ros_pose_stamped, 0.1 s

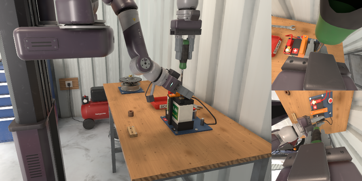R 396 -105 300, -1 0 -100, 100 -2 -1, 30. L 423 -104 155, 84 0 -54, 0 -100 -1, 21. Base. Camera 63 -733 395, 23 92 -31, 97 -24 -1
right_pose: {position: {x: 0.3956, y: -0.1049, z: 0.3004}, orientation: {x: -0.713, y: -0.701, z: 0.002, w: 0.002}}
right_gripper: {position: 0.0298}
left_pose: {position: {x: 0.4227, y: -0.1044, z: 0.1552}, orientation: {x: -0.878, y: 0.003, z: -0.479, w: 0.004}}
left_gripper: {position: 0.0212}
base: {forward: 0.0000, left: 0.0000, turn_left: 0.000}

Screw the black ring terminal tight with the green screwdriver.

right_pose: {position: {x: 0.3948, y: -0.1043, z: 0.2985}, orientation: {x: -0.713, y: -0.701, z: -0.004, w: 0.001}}
right_gripper: {position: 0.0000}
left_pose: {position: {x: 0.4226, y: -0.1044, z: 0.1551}, orientation: {x: -0.877, y: 0.003, z: -0.480, w: 0.003}}
base: {forward: -0.0001, left: 0.0002, turn_left: 0.000}
